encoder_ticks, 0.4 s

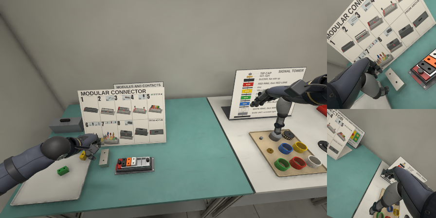R joints 19 123 -17 132 93 -43 41, 408 -365 337, 0 0 -100, 100 0 0, 96, tips 15 -12 123, 21 106 124, 4 106 125, -13 107 122, -28 104 102. L joints 35 63 -55 118 37 -59 47, 492 262 85, -1 0 -100, -99 16 1, 28, tips 15 -17 124, 15 -77 125, 6 -43 75, -10 -40 66, -21 -39 59. Torso joints 738. Base. Head -6 43. Camera 133 -9 655, 73 -7 -68, -10 -99 0
2268,3451,1858,3555,3106,1564,2520,96,15,-12,123,21,106,124,4,106,125,-13,107,122,-28,104,102,2445,2765,1424,3389,2468,1377,2584,28,15,-17,124,15,-77,125,6,-43,75,-10,-40,66,-21,-39,59,738,0,0,2048,1981,2536

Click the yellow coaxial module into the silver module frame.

2268,3451,1858,3555,3106,1565,2520,96,15,-12,123,21,106,124,4,106,125,-13,107,122,-28,104,102,2435,2832,1419,3256,2609,1553,2393,28,15,-17,124,15,-77,125,6,-43,74,-10,-40,65,-21,-39,60,738,0,0,2048,1981,2536
